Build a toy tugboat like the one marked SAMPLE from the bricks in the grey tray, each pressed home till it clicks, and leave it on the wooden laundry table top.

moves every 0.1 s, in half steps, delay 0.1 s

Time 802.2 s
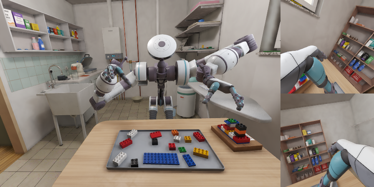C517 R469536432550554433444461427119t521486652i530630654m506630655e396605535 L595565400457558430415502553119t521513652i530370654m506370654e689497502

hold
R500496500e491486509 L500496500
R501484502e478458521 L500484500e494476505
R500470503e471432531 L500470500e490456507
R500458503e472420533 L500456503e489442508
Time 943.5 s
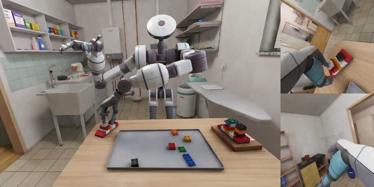C517 R398498465510554417415461465119t521486652i530630654m506630655e391569589 L445600434486590459589493455026t522474653i522411655m509446593e582518451

L502528499
L502532499i500498500
L502532499
Li500497501
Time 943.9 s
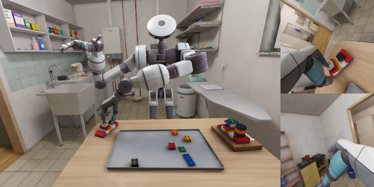C517 R398497466510554417415461465119t521486652i530630654m506630655e391569589 L444600434484590459589495456025t522474653i522412654m509446593e582520451

L502522499
L502514499i500496502
L502504499
L500496500i500496501
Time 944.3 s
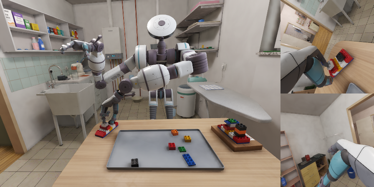C517 R398498466510554417415461465119t521486652i530630654m506630655e391569589 L445600434484590460590496456026t522474653i522411654m509446593e583520451

L498486501
L498478501e496480501
L500474500i500501500e497478500
L502474499i500502499e502480499
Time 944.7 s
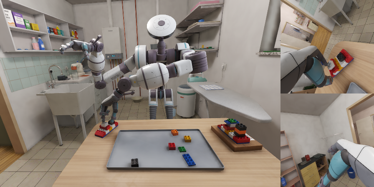C517 R398498465510554417415461465119t521486652i530630654m506630655e391569589 L445598434486590459589493455027t522474653i522408655m509446593e582518451

L500482500e502488499
L500488500e500492500
L500496500
hold
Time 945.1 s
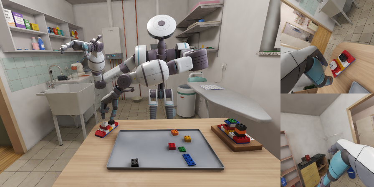C517 R398497465510554417415461465119t521486652i530630654m506630655e391569589 L445594434487590459589493455026t522474653i522410655m509446593e582515451

hold
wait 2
Lt499504501i499494502
L500500500t499516502i499484502
Lt500526501i499470500
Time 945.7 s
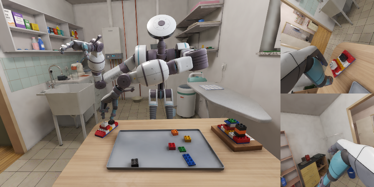C517 R398498465510554417415461465119t521486652i530630654m506630655e391569589 L445593434487590459589493455028t522475654i522408655m509446593e582515451

Lt501529499i500470497
Lt501524497i501479496
hold
hold
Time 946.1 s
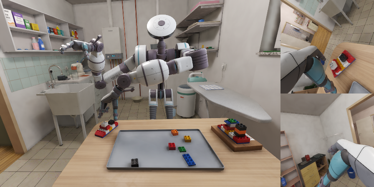C517 R398498465510554417415461465119t521486652i530630654m506630655e391569589 L445593434487590459589493455078t522508654i521373654m509446593e582515451

hold
L502490499t499495501i500502500
L506480495t499491501i499505501
L522468486503498500500t500489501i500507502
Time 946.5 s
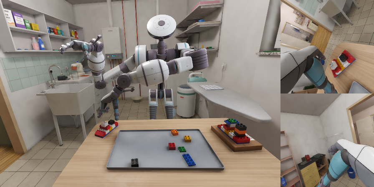C517 R398498465510554417415461465119t521486652i530630654m506630655e391569589 L445593434487590459589493455083t522512652i522371653m509446593e583515451

L543466474504496499500t500489500i500509501
L567470459506492498500t500490500i500510501e560482494
L583480447509488499500t500490500i500510500e572486494
L592490440512486499500t500491500i500510500e576496496
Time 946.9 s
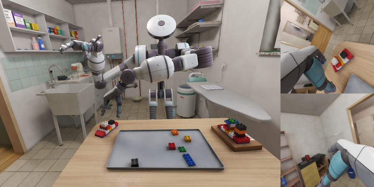C517 R398498465510554417415461465119t521486652i530630654m506630655e391569589 L453586429488591461590494458063t522497653i522383655m509446593e591512450

L594496439512484499500t500490495i500511499
L592500440510484497500t501489487i500511493
L592504440512484496500t502490484i501510488e570508504
L592504440513484498500t502494488i503509484e565506505
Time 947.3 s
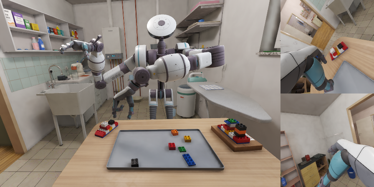C517 R398498465510554417415461465119t521486652i530630654m506630655e391569589 L473585416493594467595496468041t522483648i522398653m509446593e607512449

L591502439512484499500t501495492i502508488e565508507
L592504440512484499500t500495496i501503493e563512509
L594502439512484499500t500500499i500499501e560510511
L594504439512484499500t500497499i500502501m500500498e558512512
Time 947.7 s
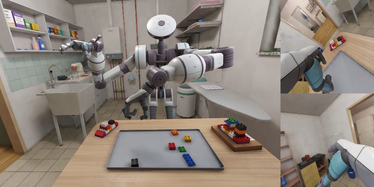C517 R398497465510554417415461465119t521486652i530630654m506630655e391569589 L493586404497597475598498478027t524475634i524409636m509446593e621514451

L593500437510484500500t500502500i500501499m499500500e554510513
L594506439510484500500t500498499i500503498e552514514
L592502440511484502500t501496498i501504497m500500499e547510513
L592506440511484502500t500499499i500501499m501500500e541512512
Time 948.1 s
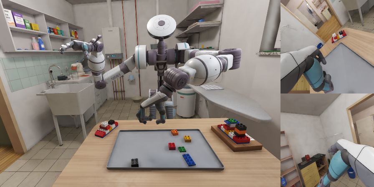C517 R398498465510554417415461465119t521486652i530630654m506630655e391569589 L513586392499598482599499490027t524475634i525410636m508446593e633517453

L594510439511484502500e535514511
L592516440511484502500m500500501e530518510
L589526443511484502500e524522510
L583544447511484502500e516530508
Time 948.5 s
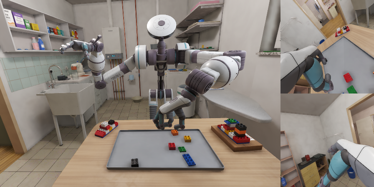C517 R398497465510554417415461465119t521486652i530630654m506630655e391569589 L532588380499600491600502501025t524473633i525411635m509446593e641520456

L572558453510484503500e509536506
L553568464507488503500
L535570477504492499500
L518560487502496499500
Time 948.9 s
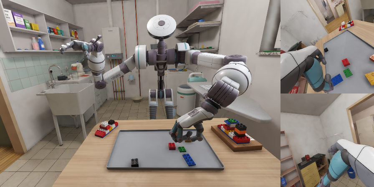C517 R398498465510554417415461465119t521486652i530630654m506630655e391569589 L548600371497600498599503512025t524473633i525411635m509446593e643527457

L508548494500498500500
L502534499
L502520499
L500508500
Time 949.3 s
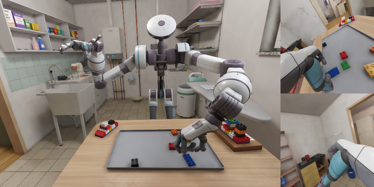C517 R398498465510554417415461465119t521486652i530630654m506630655e391569589 L550610369497600500599503514025t524473633i525411635m509446593e641534458

hold
hold
hold
L500508500e496496498
L500518500
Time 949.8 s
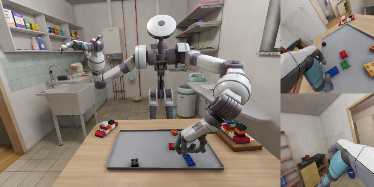C517 R398498465510554417415461465119t521486652i530630654m506630655e391569589 L550611369497600499599503514025t524473633i525411635m509446593e641535458

L497528500
L498538501
L499534498
L499528498
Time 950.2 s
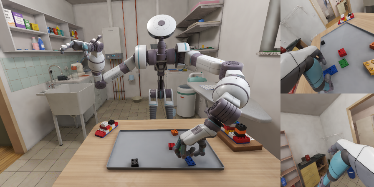C517 R398498465510554417415461465119t521486652i530630654m506630655e391569589 L550617369497600499599503514025t524473633i525411635m509446593e640537458

L498520501
L498512501
L500504500
hold
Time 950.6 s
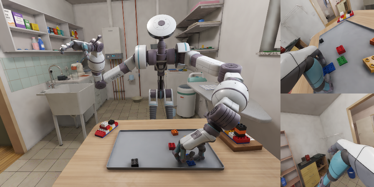C517 R398498465510554417415461465119t521486652i530630654m506630655e391569589 L550621369497600499599503514025t524473633i525411635m509446593e638540458

hold
L502500499t500499501i500501501
Lt500496501i500504501
Li500505500
Lt500496500i501505500
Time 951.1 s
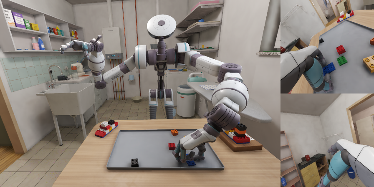C517 R398498465510554417415461465119t521486652i530630654m506630655e391569589 L550621369497600499599503514023t524472633i525412635m509446593e638540458

Lt500497500i501505500
Li500505500
Lt500498500i500505500
Lt500497500i500505500
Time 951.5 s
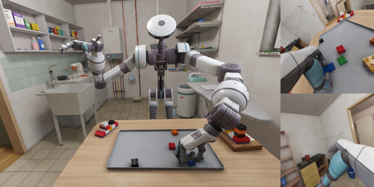C517 R398498465510554417415461465119t521486652i530630654m506630655e391569589 L550621369497600499599503514015t524468633i526419635m509446593e639540458

Lt500498499i500503499
Lm500500498
Lt501496498i501504498m500500497
Lm500500497
Lm500500498
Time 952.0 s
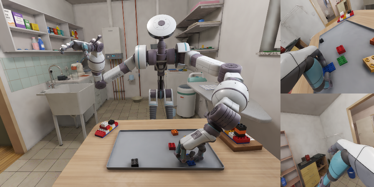C517 R398498465510554417415461465119t521486652i530630654m506630655e391569589 L550621369497600499599503514013t524467633i526420635m509446590e639540458

Lt500496498i501506498m500500498
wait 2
L500494500t500494498i501508497m500500498
L498486501
L498466501e509474496
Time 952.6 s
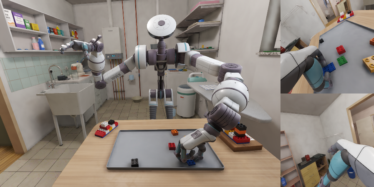C517 R398498465510554417415461465119t521486652i530630654m506630655e391569589 L550621369497600499599503514013t524466634i526420636m509446587e639540458

L497450502500498500500t500492497i501509497m500500499
L489434508500494500500
L475428516502490499500t501491496i502510496m500500499
L456428527502486499500
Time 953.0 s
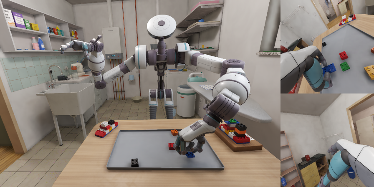C517 R398498465510554417415461465119t521486652i530630654m506630655e391569589 L548610370497600499599503517013t524466634i526421636m509446586e642533458

L437438539500482500500t501490496i502511495m500500498e510440497
L422454549500478500500
L413468554500476500500t501489495i502512494
L406486558501476502500e475448489
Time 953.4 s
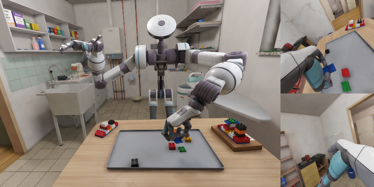C517 R398498465510554417415461465119t521486652i530630654m506630655e391569589 L535597378498600499595502531013t524466634i526421636m509446584e643522457

L404494558500476500500t501488495i502513494m500499499
L405498557500474500500
L405504559498474501500t501486494i502514493
L405504559500476503500e437462484
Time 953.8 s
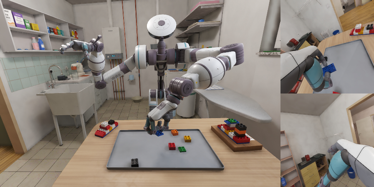C517 R398498465510554417415461465119t521486652i530630654m506630655e391569589 L515596390499600499588502547013t524466634i526421636m509445583e635511454

L405504559501476502500
L405502557500476500500t501485493i503515492m500500498
L405502557500474500500
L404502558498474501500t501484493i503516492e419504490
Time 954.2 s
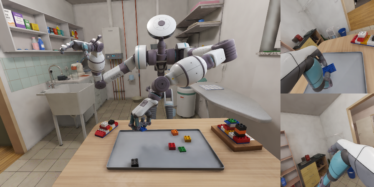C517 R398498465510554417415461465119t521486652i530630654m506630655e391569589 L494597402498600498579502562013t524466634i526421636m509445582e621505451

L404504558498476501500t502483492i503517491m500500499e413508492
L404502558500476500500e409512494
L405506559500476500500e404516498
L404504558498476501500t502481491i504518490m500500499e398512502
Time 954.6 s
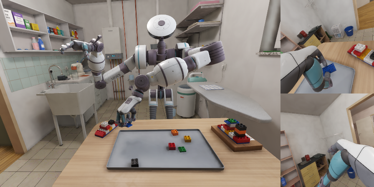C517 R398498465510554417415461465119t521486652i530630654m506630655e391569589 L474598414498600498566502575013t524466634i526421636m509445581e604507449

L402502556497476500500e394512508
L405504557499476498500e391516513
L410504556500478500500e400534516
L418504550498484501500t502481491i502519490m500499499e421560518
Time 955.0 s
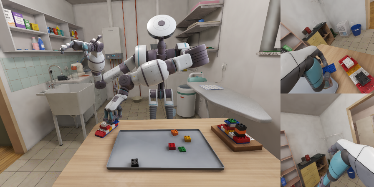C517 R398498465510554417415461465119t521486652i530630654m506630655e391569589 L454598426499600498552502585013t524466634i528421636m509445580e582510451

L430508543498490501500e439582517
L445506533498494501500e453576517
L459508525e465564516
L476508515e481548511
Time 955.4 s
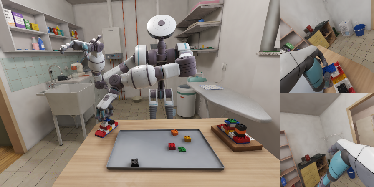C517 R398498465510554417415461465119t521486652i530630654m506630655e391569589 L441600434499600498546503589014t524466634i527421636m509444579e568524454

L492510506e493538507
L498510501500500500500e501532504
Le502528503
L500502500e502526503
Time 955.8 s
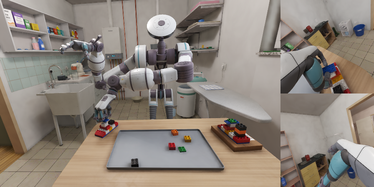C517 R398498465510554417415461465119t521486652i530630654m506630655e391569589 L438601436499600497546503589014t524466634i527421636m509444579e566532456

Le502524503
hold
hold
hold
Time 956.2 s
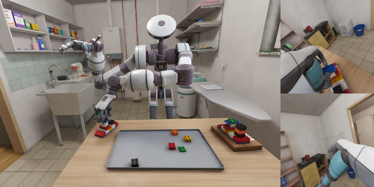C517 R398498465510554417415461465119t521486652i530630654m506630655e391569589 L438601436499600497546503589014t524466634i527421636m509444579e566537457

hold
L500504500501496502500
L503506500501492502500
L503510500501494502500
L502510499501496502500
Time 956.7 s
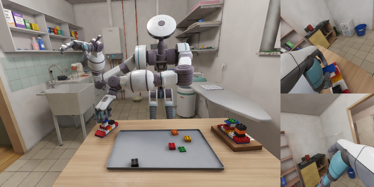C517 R398498465510554417415461465119t521486652i530630654m506630655e391569589 L439602436498600498542503590014t524466634i527421636m509444579e566538457

L499510498e501516504
L500506500e501520504
Le501516504
L500502500
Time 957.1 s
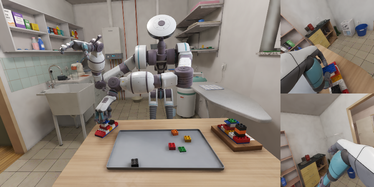C517 R398498465510554417415461465119t521486652i530630654m506630655e391569589 L439604436498600498542502591014t524466634i527421636m509444579e566541458

Lt503480490
hold
hold
L500496500
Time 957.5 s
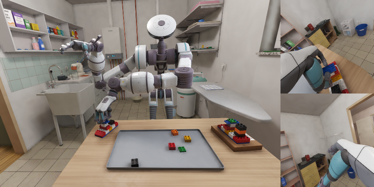C517 R398498465510554417415461465119t521486652i530630654m506630655e391569589 L439604436498600498542502591014t525466634i527421636m509444579e566542458

L500494500
L502496499501498502500
L502500499502498503500
L502500496504496505500
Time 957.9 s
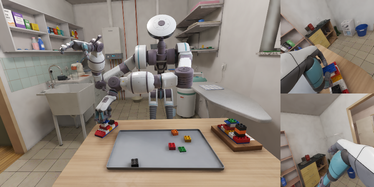C517 R398498465510554417415461465119t521486652i530630654m506630655e391569589 L439604436497600499541502591014t525466634i527421636m509444579e567541458

L500500497504496505500
L502506499502498503500
L500510500
L500512500
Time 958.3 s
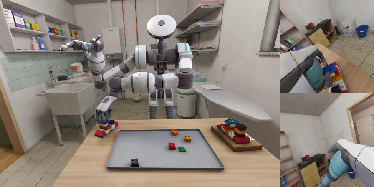C517 R398498465510554417415461465119t521486652i530630654m506630655e391569589 L439604435494600501539502592014t525466634i527421636m509444579e568543458

L500512500
L500514500
L500518500
L500524500
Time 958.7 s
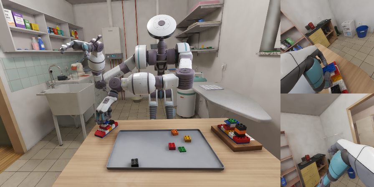C517 R398497466510554417415461465119t521486652i530630654m506630655e391569589 L439605435494600501539502592013t525466633i527420636m509444579e568544458

L500526500502500499500
L500528500t501481492
L500530500
hold
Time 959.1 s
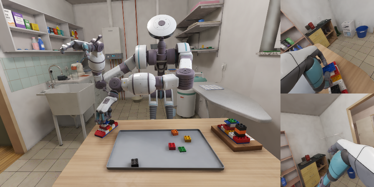C517 R398497466510554417415461465119t521486652i530630654m506630655e391569589 L439605435494600501539502592014t525466633i527420635m509444579e568544458

hold
L500518497
L500512497
L500508497
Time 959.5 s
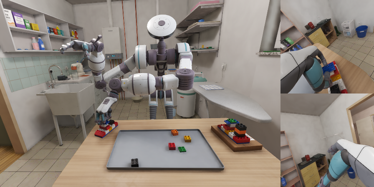C517 R398497466510554417415461465119t521486652i530630654m506630655e391569589 L439606436494600501539501592013t525465632i527421635m509444579e568545458

L502506499
L502506499
hold
hold
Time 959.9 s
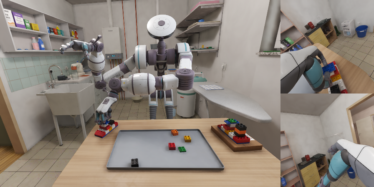C517 R398498466510554417415461465119t521486652i530630654m506630655e391569589 L439605436494600502539501592013t524465633i527421635m509444579e568545458

L500502500e499492498
L500496500
L498496501
L500502503
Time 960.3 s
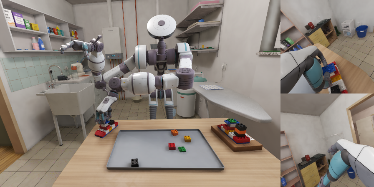C517 R398498465510554417415461465119t521486652i530630654m506630655e391569589 L439604436494600501539501592012t523466634i528423634m509444579e568543458

L500508503t503479489i501514495
L501510502
L500514500t503479488i501511497
L500516500
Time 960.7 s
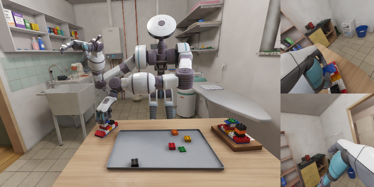C517 R398497466510554417415461465119t521486652i530630654m506630655e391569589 L439605436494600501539501592011t523467636i527426631m509444579e568544458

L500522500
L500526500
L500530500t503480489i502513496
L499532498
